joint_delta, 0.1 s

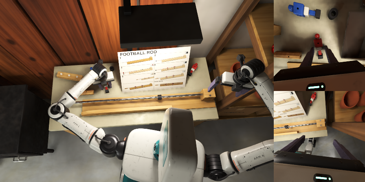R joints 149 43 -123 92 -50 100 -139, 414 -258 303, 0 0 -100, 0 -100 0, 128. L joints 80 73 -82 104 -93 90 57, 427 398 15, 0 1 -100, 44 -90 -1, 47. Torso joints 210. Base. Camera 9 108 1216, 33 6 -94, 19 -98 0

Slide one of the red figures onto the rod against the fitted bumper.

L499502500501500498500463 B500500500
